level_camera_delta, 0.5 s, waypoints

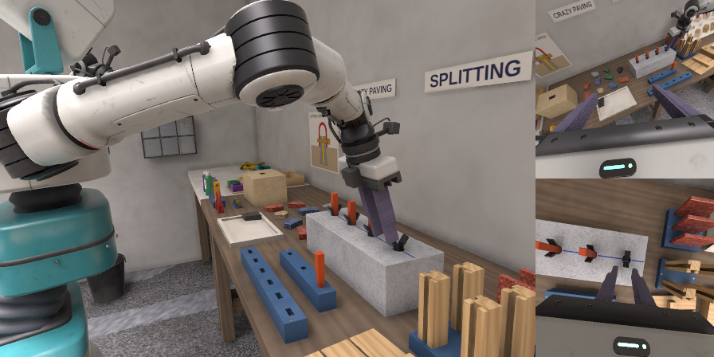R 223 246 622, 27 96 9, 30 1 -96, 32. L -314 -34 983, 81 59 3, 0 5 -100, 128. Base. Camera 399, -1 19 98, 100 7 0

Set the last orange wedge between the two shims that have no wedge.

R403497501511500463500 L500500500 B500500500
